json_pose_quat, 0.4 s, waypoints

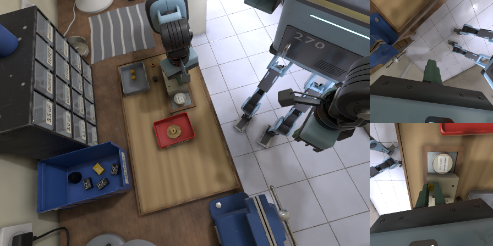R 410 -332 957, 1 0 -100, 92 -39 1, 14. L 426 55 1085, 0 0 -100, -100 -4 0, 0. Base. Camera 670 -50 1532, -22 -28 -93, -62 78 -9
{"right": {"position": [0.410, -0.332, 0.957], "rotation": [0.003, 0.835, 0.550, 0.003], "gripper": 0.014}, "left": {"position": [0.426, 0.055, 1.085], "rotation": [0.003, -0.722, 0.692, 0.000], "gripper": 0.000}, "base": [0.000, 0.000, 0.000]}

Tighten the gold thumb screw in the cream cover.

{"right": {"position": [0.409, -0.332, 0.957], "rotation": [0.002, 0.786, 0.619, 0.003], "gripper": 0.024}, "left": {"position": [0.426, 0.055, 1.086]}}
